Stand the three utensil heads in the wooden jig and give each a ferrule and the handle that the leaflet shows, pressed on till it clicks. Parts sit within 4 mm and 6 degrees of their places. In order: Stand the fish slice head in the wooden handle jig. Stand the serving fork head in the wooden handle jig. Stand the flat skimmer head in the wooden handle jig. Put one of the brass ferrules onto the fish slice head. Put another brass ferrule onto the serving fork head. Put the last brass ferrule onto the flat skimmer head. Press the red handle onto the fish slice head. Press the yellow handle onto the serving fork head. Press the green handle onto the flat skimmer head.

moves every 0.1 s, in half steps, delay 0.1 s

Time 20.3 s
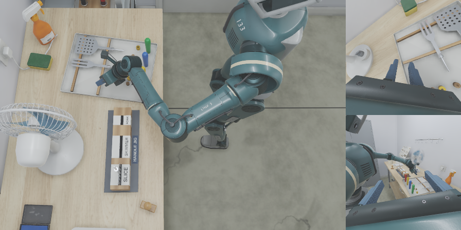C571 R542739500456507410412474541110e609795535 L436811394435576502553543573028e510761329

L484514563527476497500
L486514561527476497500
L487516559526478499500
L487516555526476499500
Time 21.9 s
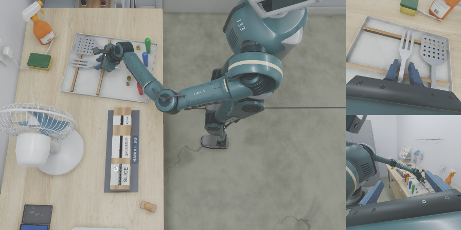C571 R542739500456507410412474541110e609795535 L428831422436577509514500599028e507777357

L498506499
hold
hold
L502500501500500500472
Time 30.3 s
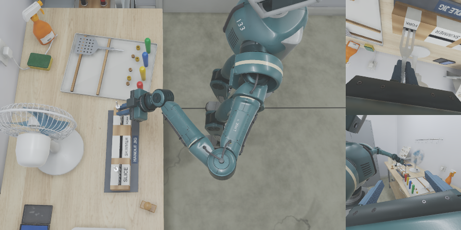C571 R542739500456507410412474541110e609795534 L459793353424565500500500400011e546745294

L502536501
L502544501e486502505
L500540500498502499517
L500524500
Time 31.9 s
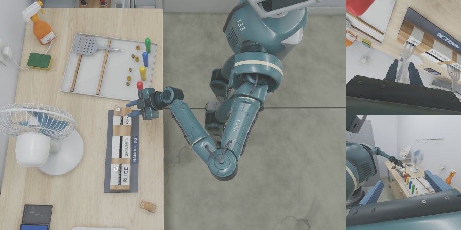C571 R542739500456507410412474541110e609795535 L468798356425566498520520404028e547746293

L495504528526474499500
L491506533526476499500
L489506536524476498500
L486506539524474498500
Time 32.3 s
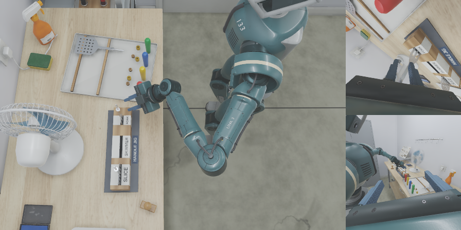C571 R543739500456507410412474541110e609795535 L467799363427568496539537416028e539747297

L484506543526474499500e451500531
L482506546526476499500e451504537
L481506548526476499500e455508534
L481510550527476497500
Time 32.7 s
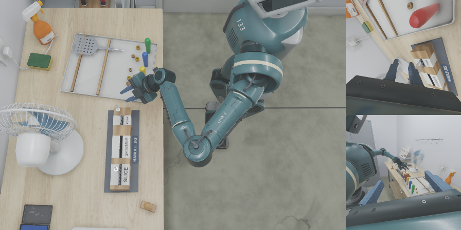C571 R542739500456507410412474541110e609795535 L463800373428570495554551433028e528748304

L478508551524476498500
L478506551524474498500
L479508554526474499500
L476510554526476499500
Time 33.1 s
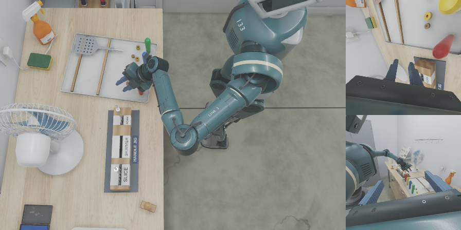C571 R542739500456507410412474541110e609795535 L458802384431572495567560457028e518751314

L477510552526476499500
L477510552526476499500
L477508552524476500500
L479508554524476500500
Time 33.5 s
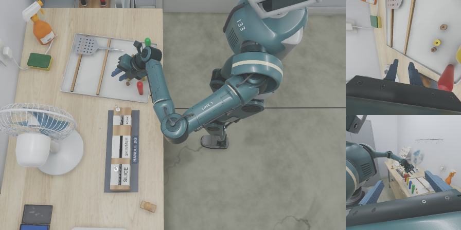C571 R542739500456507410412474541110e609795535 L453804396433574496573566483028e511755325

L478510551526476499500
L479510549526476499500
L481510548526476499500
L481510548526476499500
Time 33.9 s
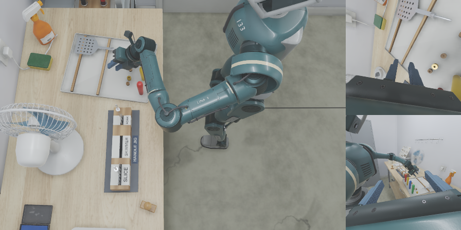C571 R542739500456507410412474541110e609795535 L449807408434575497575566510028e507760336

L479510546526476499500
L480510545526476499500
L481508543524476500500
L482510542524476500500
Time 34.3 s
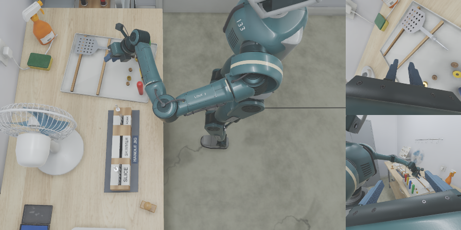C571 R542739500456507410412474541110e609795535 L444809418436577499571560537028e504764346

L484510540526474499500
L485510538526474499500
L486510537524476498500
L485512534526476499500
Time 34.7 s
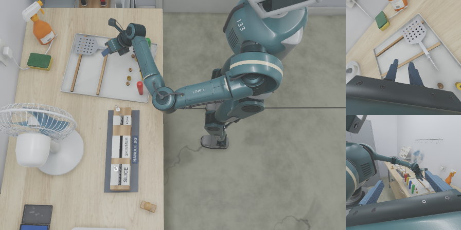C571 R542739500456507410412474541110e609795535 L441811427437578501562550560028e504768355

L485510534524476500500
L487510532524476500500
L488510531526476499500
L489512529526476499500e500500527
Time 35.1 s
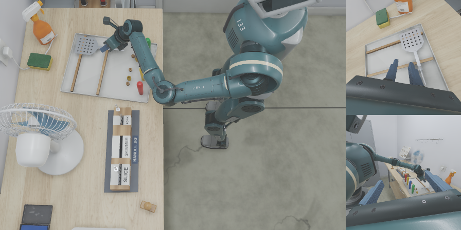C571 R542739500456507410412474541110e609795535 L438814434437578504549536580028e504772363

L487512528526474499500e499492526
L489510526526474499500e500500527
L491512523524476500500e500500520
L492514521524476500500e500498517
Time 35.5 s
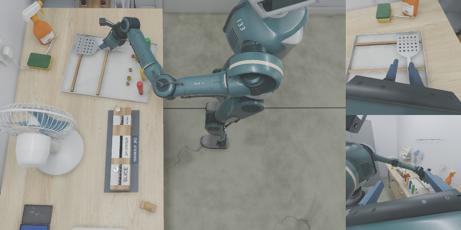C571 R542739500456507410412474541110e609795534 L435816440437577507532518593028e504772369

L492514519526476499500e503502517
L495516514524478498500e502506514
L497512508514486498500e501502508
L500504503504496501500
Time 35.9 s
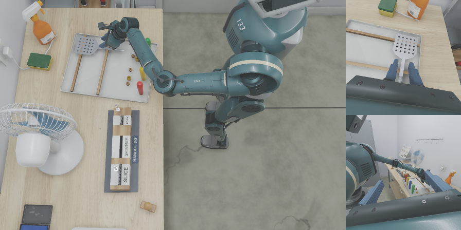C571 R542739500456507410412474541110e609795534 L434820444437577509515501599028e505772373

hold
hold
L489532502
L480562503e505506528
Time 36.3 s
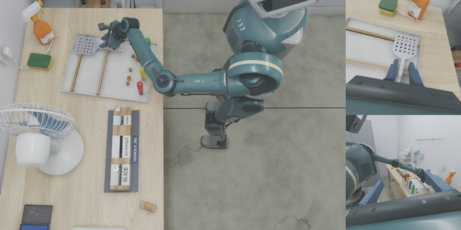C571 R543739500456507410412474541110e609795534 L433820444436576510515500599028e505772373

L486560502e504502522
L494540501
L501522498
hold
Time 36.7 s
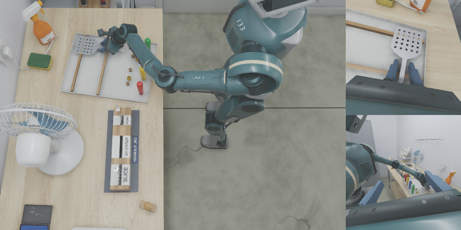C571 R542739500456507410412474541110e609795535 L431832445436576509515500599028e506774378

L500502500
hold
L500500500500500500472
hold
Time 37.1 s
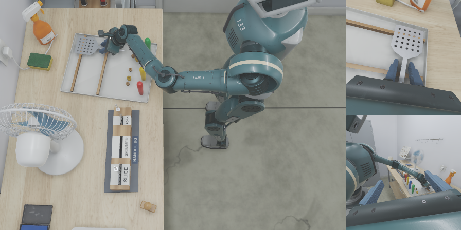C571 R542739500456507410412474541110e609795535 L431832444436576510515500599028e506774378

hold
hold
hold
hold
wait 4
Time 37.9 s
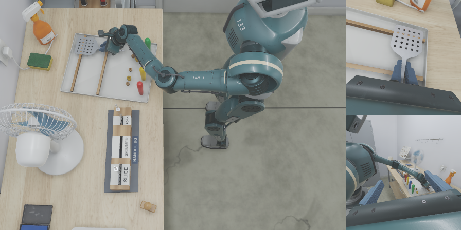C571 R542739500456507410412474541110e609795535 L431832444436576510515500599011e506774378

L499500502
hold
hold
hold
L501480498496504499500
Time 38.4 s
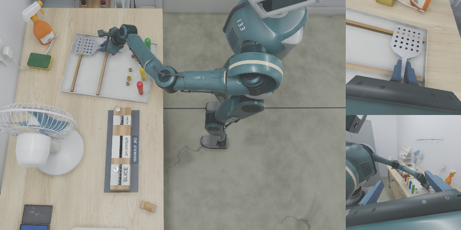C571 R542739500456507410412474541110e609795535 L431832445436576510515500599011e506774378

L502464497493510500500
L507460490489518502500
L513466482483526503500
L516466477480530503500
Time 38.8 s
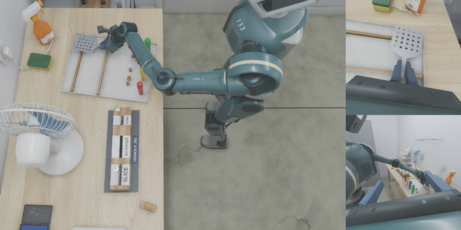C571 R542739500456507410412474541110e609795535 L432826443437577511525507597011e505771374

L519464474480528503500
L521462471482528502500
L523462468480528500500
L523462465480528503500
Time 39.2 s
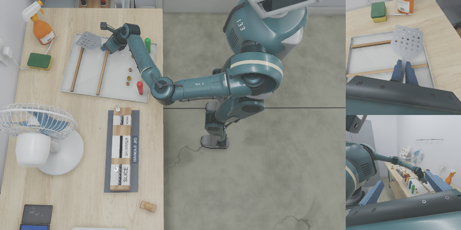C571 R542739500456507410412474541110e609795535 L437818437438578513546522586011e502767363

L525462462480528503500
L528462461482528502500
L528458458482528502500
L528460458480528503500
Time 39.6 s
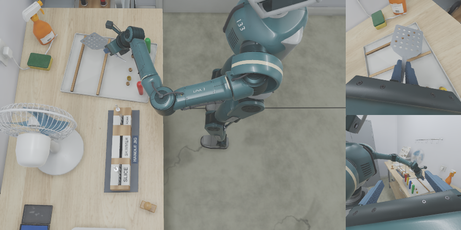C571 R542739500456507410412474541110e609795534 L442809428440579515563534570011e502760351

L529460457480528503500
L529460452480528500500
L529462452480528500500
L529462449480528503500
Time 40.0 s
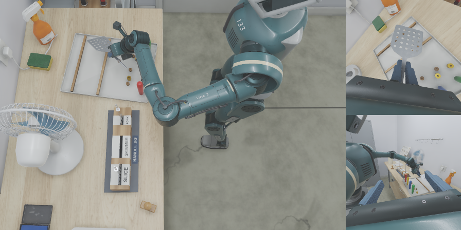C571 R542739500456507410412474541110e609795534 L449801418442580516575544548011e504753339

L530462448480528503500
L531462446482528502500
L530464445482530502500
Re500500500 L528464444482528502500e534468446
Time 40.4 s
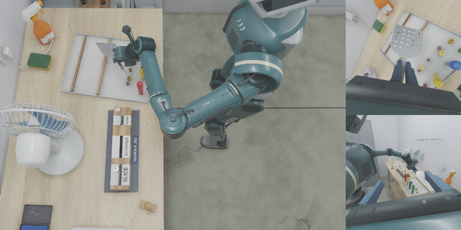C571 R542739500456507410412474541110e609795534 L456792406445582517583551523011e509747327

L529466442482528502500
L528468441480528503500
L526468440480528503500
L527470438480528500500
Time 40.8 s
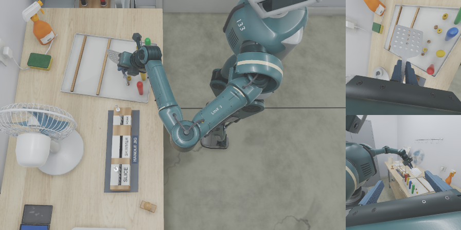C571 R542739500456507410412474541110e609795534 L462785393447583517584554496011e518741315

L526474437480528500500
L524476436482528502500
L522478435482528502500
L520478435479528502500
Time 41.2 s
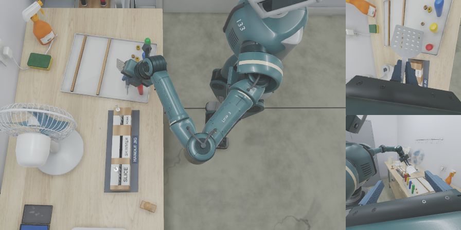C571 R542739500456507410412474541110e609795534 L468780379450585516580552470011e528739304

L518482434479528502500
L515486434480528500500
L512488435480528500500
L510490435480528500500
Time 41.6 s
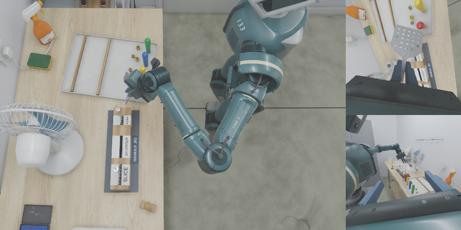C571 R543739500456507410412474541110e609795534 L471776364453587513570546446011e540739297

L507494436480528500500
L502498435480528500500
L500502436480528500500
L497504439480528500500
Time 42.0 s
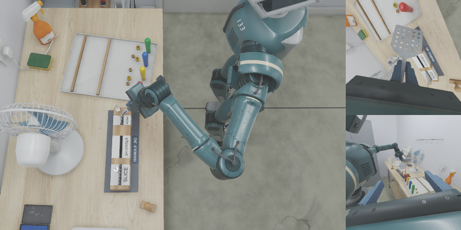C571 R542739500456507410412474541110e609795534 L472775350455589510555537425011e549741293

L493506441479528502500
L488510445479528502500
L484514447480528500500
L480516449480528500500
